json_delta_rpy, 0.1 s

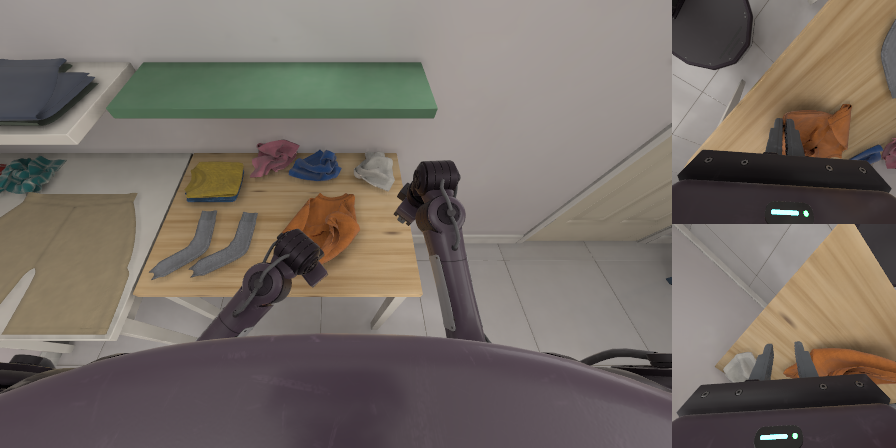R 503 -194 158, 25 0 -97, -73 66 -19, 30. L 369 70 108, 25 0 -97, 75 64 19, 4. Base. Head 0 58. Camera 123 0 719, 53 0 -85, 0 -100 0

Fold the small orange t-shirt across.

{"left": {"position": {"x": -6.1, "y": 5.9, "z": 2.5}, "rotation": {"roll": 0.5, "pitch": -0.4, "yaw": -2.6}, "grip": 0.06}}
